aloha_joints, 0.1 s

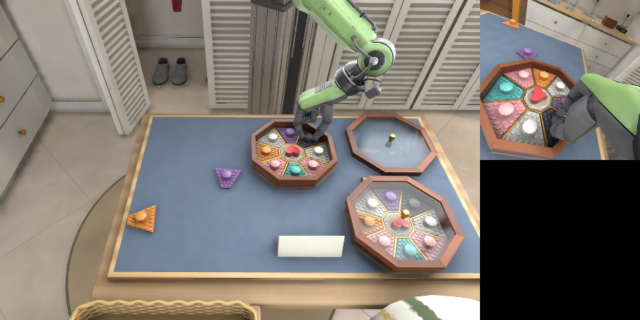R joints -16 20 78 -92 164, 174 -399 45, 10 -16 -98, -94 -34 -4, 7, tips 15 32 124, 15 63 125, 6 45 63, -10 43 56. Torso joints 937. Base. Camera 351 -965 604, -36 55 -75, 83 56 1
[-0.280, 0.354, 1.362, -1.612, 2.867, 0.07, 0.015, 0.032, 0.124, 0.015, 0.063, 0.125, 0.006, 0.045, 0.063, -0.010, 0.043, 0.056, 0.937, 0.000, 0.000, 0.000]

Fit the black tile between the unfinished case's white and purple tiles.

[-0.279, 0.354, 1.364, -1.613, 2.866, 0.06, 0.015, 0.031, 0.124, 0.015, 0.064, 0.125, 0.006, 0.045, 0.063, -0.010, 0.043, 0.056, 0.936, 0.000, 0.000, 0.000]
